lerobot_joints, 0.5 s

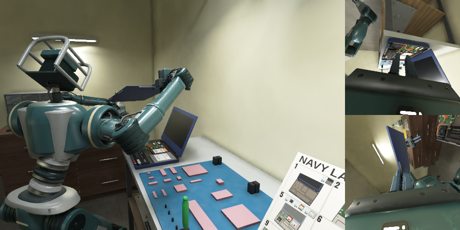R joints 81 134 -48 111 0 78 37, 213 -381 419, 57 79 -21, -17 -14 -98, 5. L joints 102 17 -114 60 -22 70 -107, 533 -9 120, -28 -67 -69, 79 -57 24, 15. Torso joints 306. Base. Camera -634 -749 490, 93 31 -21, 32 -95 -1
{"right_j1.pos": 80.5, "right_j2.pos": 134.3, "right_j3.pos": -48.0, "right_j4.pos": 111.3, "right_j5.pos": 0.1, "right_j6.pos": 78.3, "right_j7.pos": 37.0, "right_grip.pos": 5, "left_j1.pos": 101.8, "left_j2.pos": 16.7, "left_j3.pos": -113.9, "left_j4.pos": 59.7, "left_j5.pos": -22.0, "left_j6.pos": 70.5, "left_j7.pos": -106.5, "left_grip.pos": 13, "t1.pos": 306.2, "forward.pos": 0.0, "left.pos": 0.0, "turn_left.pos": 0.0}

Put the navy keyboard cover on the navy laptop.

{"right_j1.pos": 81.0, "right_j2.pos": 134.4, "right_j3.pos": -48.5, "right_j4.pos": 111.5, "right_j5.pos": 0.5, "right_j6.pos": 77.9, "right_j7.pos": 36.9, "right_grip.pos": 0, "left_j1.pos": 101.8, "left_j2.pos": 17.0, "left_j3.pos": -113.6, "left_j4.pos": 59.5, "left_j5.pos": -22.1, "left_j6.pos": 70.3, "left_j7.pos": -106.7, "left_grip.pos": 13, "t1.pos": 306.4, "forward.pos": -0.1, "left.pos": -0.1, "turn_left.pos": 0.0}
